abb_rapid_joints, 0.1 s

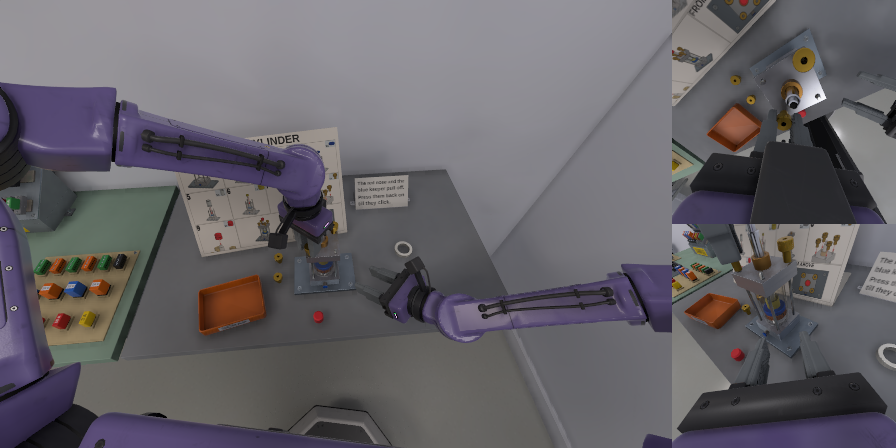R joints 103 45 37 129 -47 34 114, 431 -35 97, 51 73 -45, 83 -56 1, 44. L joints 131 23 44 109 -38 -68 50, 456 99 180, 0 0 -100, -49 -87 0, 22. Torso joints 821. Base. Head 6 51. Camera 126 8 681, 62 6 -78, 10 -99 0
T_ROB_R: MoveAbsJ [103.1,44.9,36.9,128.6,-47.1,34.2,114.1], vmax, fine, tool0;
T_ROB_R: g_MoveTo 43.9;
T_ROB_L: MoveAbsJ [131.4,23.1,44.4,108.8,-38.4,-67.8,49.6], vmax, fine, tool0;
T_ROB_L: g_MoveTo 21.5;
Set_torso [821.0];
Set_base [0.0,0.0,0.0];
Set_head [5.9,51.5];

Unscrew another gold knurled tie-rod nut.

T_ROB_R: MoveAbsJ [103.2,45.0,36.8,128.7,-47.1,34.2,114.1], vmax, fine, tool0;
T_ROB_L: MoveAbsJ [136.9,17.2,38.0,109.0,-31.8,-61.3,76.9], vmax, fine, tool0;
T_ROB_L: g_MoveTo 0.0;
